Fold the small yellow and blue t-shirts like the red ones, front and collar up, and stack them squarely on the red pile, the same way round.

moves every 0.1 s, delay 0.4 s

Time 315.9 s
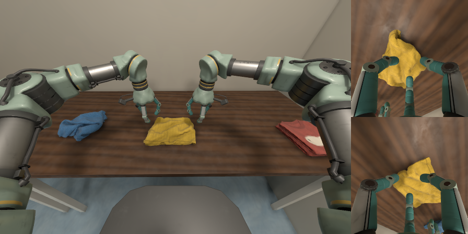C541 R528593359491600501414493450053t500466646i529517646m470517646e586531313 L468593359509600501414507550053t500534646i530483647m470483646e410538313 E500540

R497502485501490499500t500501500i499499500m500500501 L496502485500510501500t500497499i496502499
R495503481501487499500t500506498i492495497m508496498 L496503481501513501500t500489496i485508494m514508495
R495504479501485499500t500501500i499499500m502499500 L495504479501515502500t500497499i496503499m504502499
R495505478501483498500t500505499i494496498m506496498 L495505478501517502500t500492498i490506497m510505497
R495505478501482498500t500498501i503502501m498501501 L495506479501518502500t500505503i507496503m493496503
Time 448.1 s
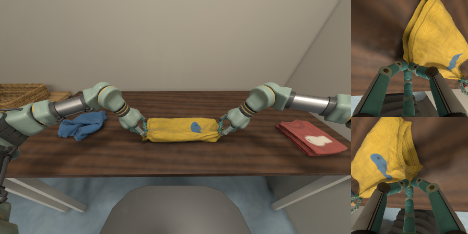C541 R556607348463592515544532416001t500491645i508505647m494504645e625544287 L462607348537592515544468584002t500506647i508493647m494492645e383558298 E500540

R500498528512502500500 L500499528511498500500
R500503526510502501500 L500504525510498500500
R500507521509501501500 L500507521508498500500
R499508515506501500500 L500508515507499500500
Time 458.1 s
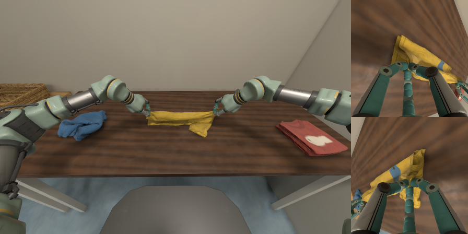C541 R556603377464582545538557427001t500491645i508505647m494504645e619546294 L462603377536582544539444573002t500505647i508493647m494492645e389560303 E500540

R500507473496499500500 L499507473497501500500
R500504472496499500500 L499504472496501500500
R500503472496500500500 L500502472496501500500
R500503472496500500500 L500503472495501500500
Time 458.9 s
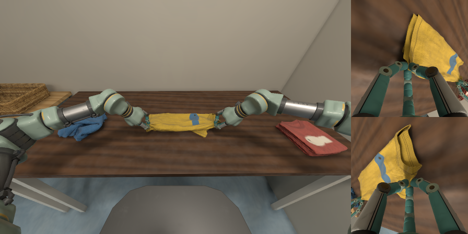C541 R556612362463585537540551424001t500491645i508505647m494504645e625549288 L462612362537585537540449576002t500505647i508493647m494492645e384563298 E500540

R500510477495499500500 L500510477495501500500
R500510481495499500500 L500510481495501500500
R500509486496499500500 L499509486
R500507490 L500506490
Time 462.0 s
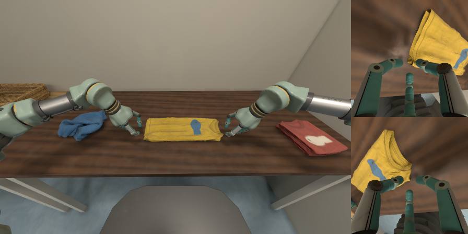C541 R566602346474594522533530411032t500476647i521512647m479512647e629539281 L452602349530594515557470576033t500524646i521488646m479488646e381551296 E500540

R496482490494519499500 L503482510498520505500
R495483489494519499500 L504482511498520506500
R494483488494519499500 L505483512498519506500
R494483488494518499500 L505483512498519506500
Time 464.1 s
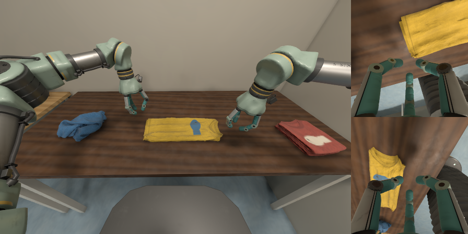C540 R562584336491599510474508404032t500476647i521512647m479512647e623526285 L455584361510599491596493526033t500524646i521488646m479488646e408531311 E500540

B522481440
B518485450
B513490464
B506495483
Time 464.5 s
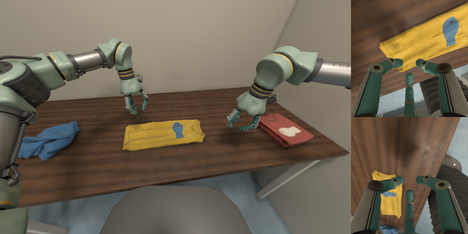C541 R562585336490599510474507404032t500476647i521512647m479512647e622526284 L455585361510599490596493526033t500524646i521488646m479488646e407531310 E500540

hold
hold
hold
hold
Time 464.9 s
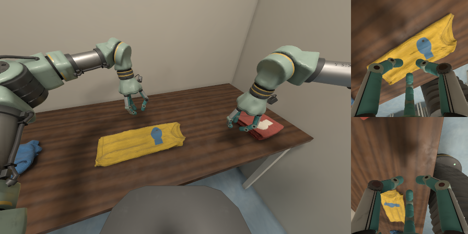C541 R562585335490599510474507404032t500476647i521512647m479512647e621526283 L454584360509599490596494526033t500524646i521488646m479488646e405531309 E500540

hold
hold
hold
hold
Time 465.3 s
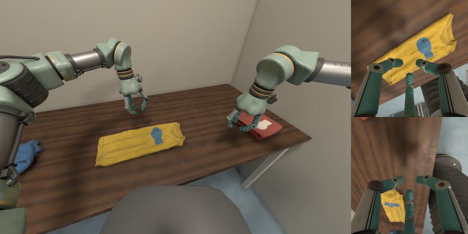C540 R562584336490599510474507404032t500476647i521512647m479512647e622526285 L455584361510599490596493526033t500524646i521488646m479488646e407531311 E500540

hold
hold
hold
R491499498500501500500t500497500i502501500m498502500 L499500499500501500500t500503500i502499500m497498500
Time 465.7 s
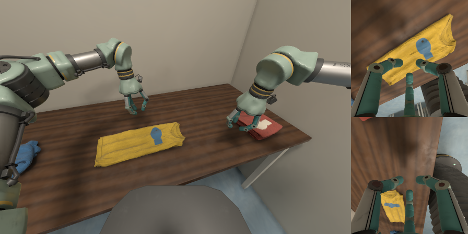C541 R562585336490599510474507404032t500476647i521512647m479512647e622526284 L455584361510599490596493526033t500524646i521488646m479488646e406531310 E500540

R481500497500502500500 L499501499500502500500
R468501496500504500500i502501500m498501500 L498503499500504500500m498499500
R459502495500505500500 L497504499501506500500
R451503494499507499500 L496505499501507500500
R446503493499507499500 L496506499501507500500
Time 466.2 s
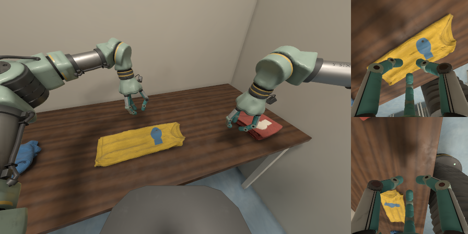C541 R560585336490599510473507404036t500474647i522513647m478513647e621526286 L455585361509599490597493525036t500526646i522487646m477487646e406531310 E500540

R444504493499508500500 L496506500501508501500
R443504493499508500500 L497506500501508501500
R444505493499508500500 L497506500501508501500
R444505493499508500500e451497528 L498507499501508500500
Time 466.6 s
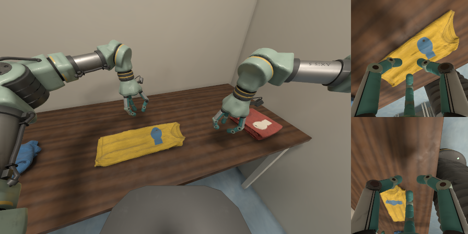C541 R545586334492599510466507406037t500473647i523513647m477513647e611524295 L454587361509599490598493518038t500527646i523487646m477487646e406532310 E500540

R444506493500509500500 L497508499501509500500
R444506493500509500500 L497508499501509500500
R444507493499510500500 L497508499501510501500
R445507493499510500500 L497508500501510501500
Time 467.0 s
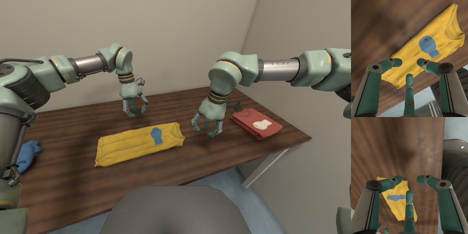C541 R525588332493599510457506410037t500473647i523513647m477513647e596522305 L453589361507599491599494508038t500527646i523487646m477487646e406532310 E500540

R445508493499511500500 L498510500501511501500
R446510493499512500500 L499511500501512501500
R446512494499513500500 L499514499501513501500
R447515494499513500500 L499516499501513501500
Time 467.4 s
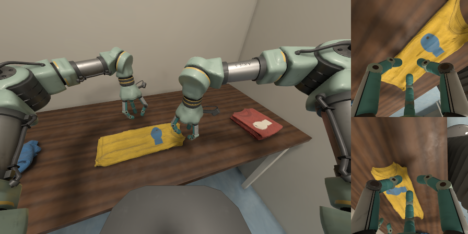C541 R506591330495599509447505416037t500473647i523513647m477513647e578522313 L452592362505599491600494497038t500527646i523487646m477487646e406534311 E500540

R448518493 L499519498501509500500
R450522493500505500500 L500521498
R453526493 L500523498
R456529494 L501525499
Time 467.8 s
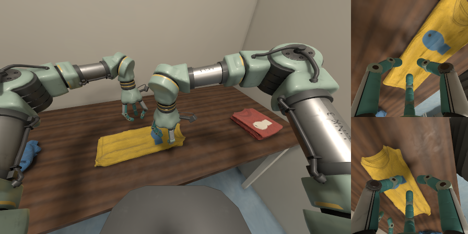C541 R487595328497600508435504424037t500473647i523513647m477513647e558525317 L451597362503600491598496482038t500527646i523487646m477487646e406536311 E500540

R464531495 L501526499
R472530496 L501525499
R484526497 L501521499
R492520497 L501515499
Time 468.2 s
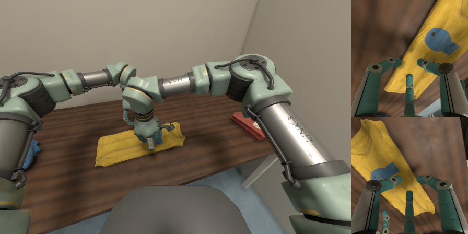C541 R470604326498600508431505427037t500473647i523513647m477513647e540532318 L451606362503600492597495478038t500527646i523487646m477487646e405540312 E500540

R498511498 L501508498
L501503498
R501500499
hold
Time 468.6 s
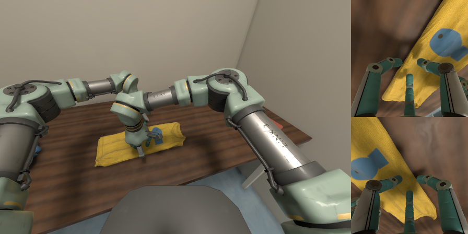C541 R463614325498600508432505427037t500473647i523513647m477513647e533539318 L451614362503600492597495478038t500527646i523487646m477487646e405545312 E500540

hold
hold
hold
R502498499 L502498499
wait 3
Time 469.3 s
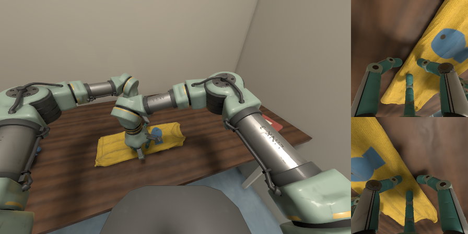C541 R462615325498600508432504427037t500473647i523513647m477513647e532540318 L451615362503600492597495478038t500527646i523487646m477487646e405546312 E500540

hold
R501503499 L501502498
R501506499 L501506497
R501509499 L501509497
R501510499 L501510497
R501510499 L501510498
R501509499 L501509498
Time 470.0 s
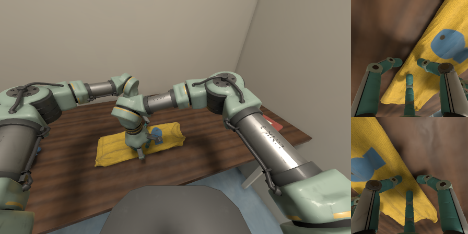C541 R462615326498600508432505427037t500473647i523513647m477513647e532541319 L451615362503600492597495478038t500527646i523487646m477487646e405547313 E500540

R501506499 L501505498
L501502498
Rt500499500
Rm499501500
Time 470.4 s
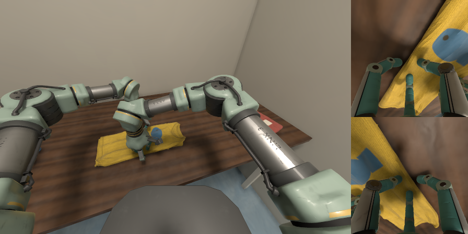C541 R462619325498600508432504427037t500473647i523513647m477513647e532543319 L451619361503600492597495478038t500527646i523487646m477487646e405549313 E500540

Lm499500501
Rm499502500 Lt500500501
Rt500504500i496498500m504499500 Lt500496500i496502500m503502500
R501501500 Lm504502500
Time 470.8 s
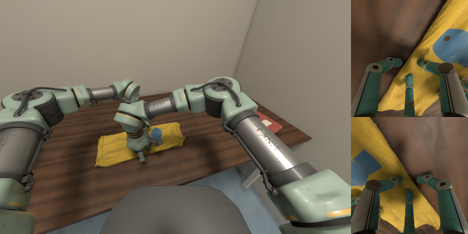C541 R462620326497600509432505427037t500473646i523513646m477513646e532544319 L451620361503600492597495478037t500527646i523487646m477487646e405549313 E500540

Rt500505500i496498500 Lt500495500m504502500
Rt500505500i496498500m504498500 Lt500495500i496502500m504502500
Rt500504500i496498500 Li497502500m504502500
Rt500505500i496498500m503498500 Lt500495500i496502500m504502500
Rt500505500i496497500m503498500 Lt500495500i496502500m504503500
Rt500505500i496497500m504498500 Lt500495500i496502500m504503500
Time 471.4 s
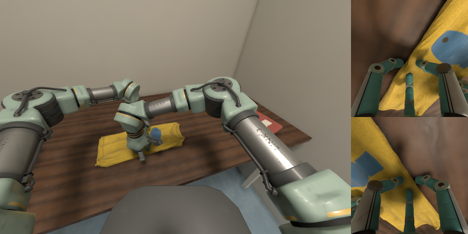C541 R462620326497600509432505427029t500478646i519511646m480512646e532544319 L451620361503600492597495478029t500523647i520489646m480488646e405549313 E500540

Rt500505500i496497500m504498500 Lt500494500i496502500m504503500
Rt500505500i496498500m504497500 Lt500494500i496503500m504503500
Rt500505500i495498500m504497500 Lt500494499i496503500m505503500
Rt500500499i495497500m504497500 L500502499t500499499i496503500m505503499
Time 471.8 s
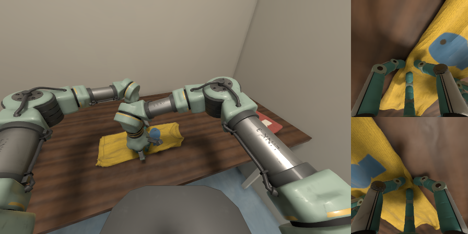C541 R462620326497600509432505427021t500483647i515509647m483510646e532544319 L452620361503600492597495478020t500518647i515491646m484490647e405549313 E500540

Ri495497500m505497500 Li495503499m506504499
Ri495497499m505497499 Li494503499m502501499
Ri494497499m501499499 Li494503499
Ri494497499 Li494503499
